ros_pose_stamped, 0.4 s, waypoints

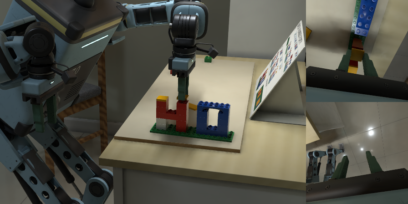R 291 -453 957, -1 0 -100, 7 -100 0, 46. L 496 -34 920, 0 0 -100, 12 -99 0, 31. Base. Camera 956 -1356 1436, -36 86 -36, 92 39 0
right_pose: {position: {x: 0.2914, y: -0.4526, z: 0.9571}, orientation: {x: -0.999, y: -0.037, z: 0.003, w: 0.001}}
right_gripper: {position: 0.0463}
left_pose: {position: {x: 0.4960, y: -0.0340, z: 0.9200}, orientation: {x: -0.998, y: -0.059, z: 0.002, w: 0.000}}
left_gripper: {position: 0.0306}
base: {forward: 0.0000, left: 0.0000, turn_left: 0.000}

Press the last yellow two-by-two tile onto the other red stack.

left_pose: {position: {x: 0.4970, y: -0.0319, z: 0.9133}, orientation: {x: -0.998, y: -0.059, z: 0.002, w: 0.000}}
left_gripper: {position: 0.0000}
base: {forward: -0.0001, left: -0.0002, turn_left: 0.000}
